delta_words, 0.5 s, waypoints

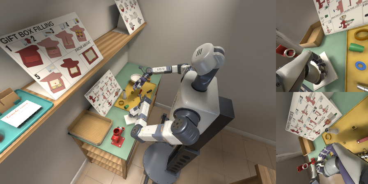R 35 857 887, -30 5 -95, -58 79 22, 28, tips 15 25 125, 24 68 125, 6 69 125, -10 40 66, -21 40 59. L 19 1023 682, -1 100 1, 95 0 33, 17, tips 15 -29 124, 23 -61 125, 6 -61 125, -10 -43 56, -22 -42 51. Base. Camera 1891, 5 72 70, 100 -6 0

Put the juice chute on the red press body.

R left 1 near 3 close 1t500500500i500500500m500500500r500500500l499500500 L left 15 up 45 near 1 tipaway 18 ccw 4 tipright 8 close 15t502478493i498512496m500509496r500500500l500500500 B500500500
